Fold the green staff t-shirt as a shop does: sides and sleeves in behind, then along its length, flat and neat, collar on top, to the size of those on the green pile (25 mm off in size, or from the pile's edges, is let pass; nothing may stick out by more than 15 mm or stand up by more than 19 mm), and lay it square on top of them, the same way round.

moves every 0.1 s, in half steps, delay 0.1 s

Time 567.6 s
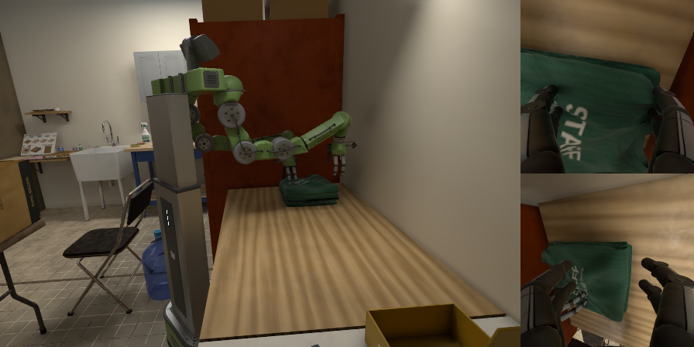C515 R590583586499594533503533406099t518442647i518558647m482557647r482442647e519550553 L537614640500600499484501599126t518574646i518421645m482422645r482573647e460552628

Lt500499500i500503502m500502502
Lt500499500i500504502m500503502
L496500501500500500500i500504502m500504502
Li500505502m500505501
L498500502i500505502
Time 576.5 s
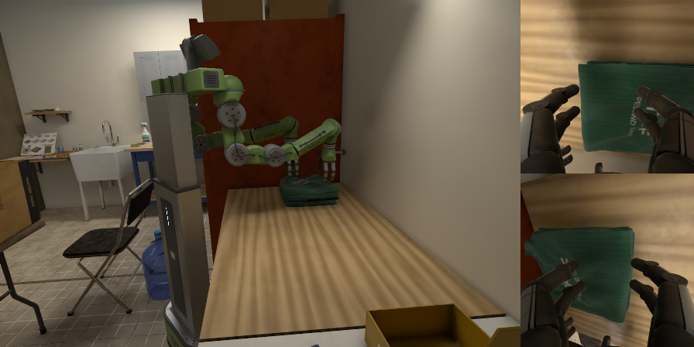C515 R580593589498596529503529404068t518455647i518539647m482540647r482462647e510558554 L536593600501599488496512599077t518548646i518455647m482453646r482547646e459540614

R506514499t500508500i500489500m500488500r500506500 L495516485t500495500i500512500m500513500r500488500
R506514501498500498500t500510500i500495500m500494500r500505500 L493516484t500494500i500512500m500512500r500488500
R506514501498500500500t500512500i500494500m500494500r500505500 L493514484t500492500i500512500m500512500r500488500
R506512499496500499500t500512500i500494500m500494500r500505500 L496512483t500491500i500505500m500511500r500489500
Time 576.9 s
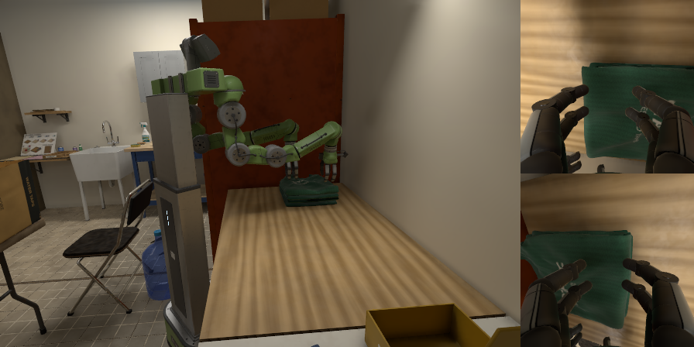C515 R582597589498596527503527404048t518466647i518530647m482530647r482469647e511559555 L535596597501599488496512599056t518541647i518469647m482467647r482533647e458542613

R508512500t500512500r500505500 L496514483t500488500i500505500m500506500r500494500
R508514500t500505500i500494500m500494500r500505500 L494516482t500488500i500505500m500505500r500495500
R508514502498500500500t500505500i500494500m500494500r500505500 L494516482t500488500m500505500r500495500
R506512501496500499500t500505500i500494500m500494500r500505500 L494516482t500490500i500505500m500505500r500495500
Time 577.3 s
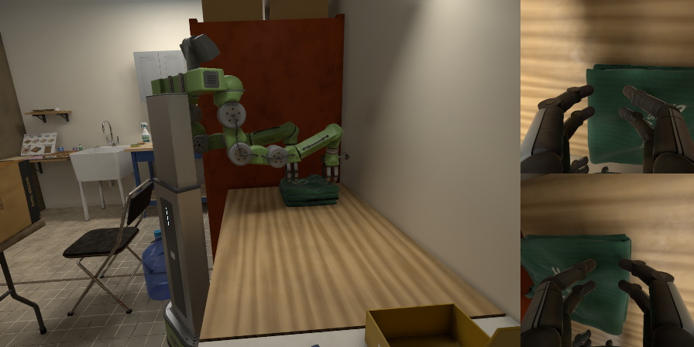C515 R584600589498597525503525403030t518476647i518523647m482523647r482475647e513559555 L535600593501599488496512599036t518527647i518475647m482475647r482526647e458544611

R506512501i500494500m500494500r500505500 L494516482t500495500i500505500m500505500r500495500
R504514499497500497500t500505500i500495500m500495500r500505500 L496516483t500495500i500505500m500505500r500495500
R502514498t500505500i500495500m500495500r500505500 L495516485t500495500i500505500m500505500r500495500
R500516500498500500500t500505500r500505500 L496518489t500495500i500505500m500505500r500495500
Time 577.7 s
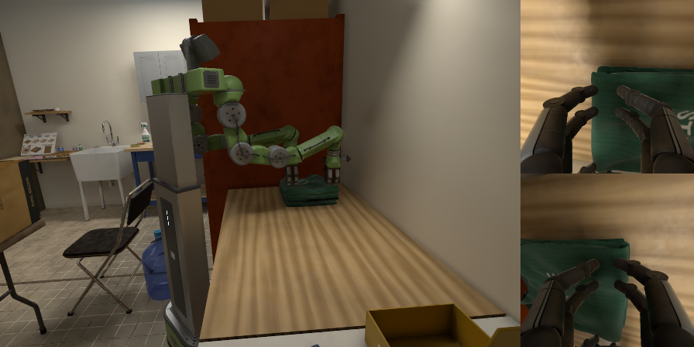C515 R586603589499597523504523403018t518483647i518517647m482517647r482480647e513560556 L535603590501599488496512599023t518519647i518480647m482480647r482520647e458545610

R500516502t500503500r500505500 L496518491t500495500i500505500m500505500r500495500
R498518502t500503499i500494498m500494498r500505498 L497518495t500497499i500504499m500504499r500496499
R496518499t500501500i500499500m500499500r500503500 L496518499t500492497i500512496m500511496r500489496
R496518499 L496518499t500499500i500502500m500502500r500498500
